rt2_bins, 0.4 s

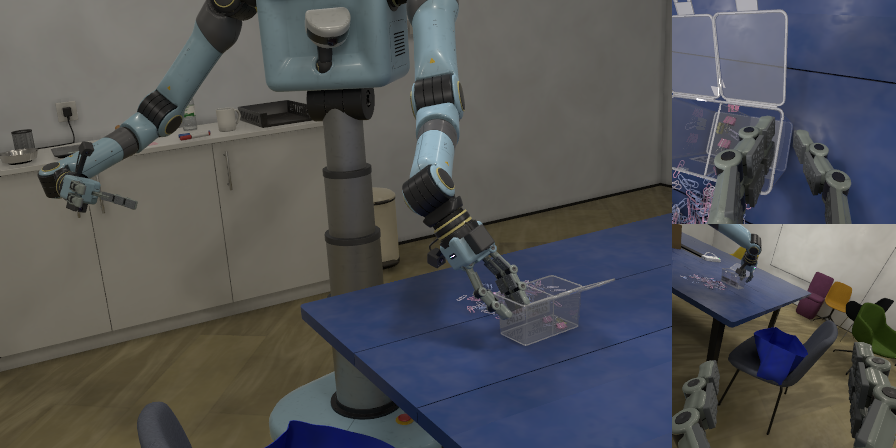R 469 -354 195, 38 92 -10, 87 -32 38, 104. L 588 488 60, 11 57 -81, 82 -52 -26, 18. Camera 1722 669 548, -89 -37 -28, -36 93 -9

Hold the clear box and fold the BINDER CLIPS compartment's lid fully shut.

0 128 128 128 128 128 128 0 128 128 127 128 128 128 210
